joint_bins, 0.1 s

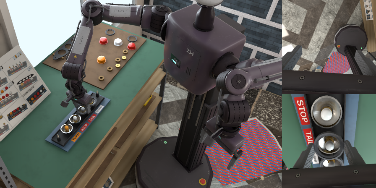R joints 94 44 -120 88 -71 6 109, 471 -287 63, -13 -6 -99, 41 -91 0, 61. L joints 14 139 2 120 -78 50 120, 340 383 409, 0 0 -100, 0 -100 0, 110. Torso joints 825. Base. Camera 889 632 1247, -44 -51 -74, -79 61 5

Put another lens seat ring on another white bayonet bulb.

128 128 128 128 128 128 128 128 128 128 128 128 128 128 128 255 128 128 128 128
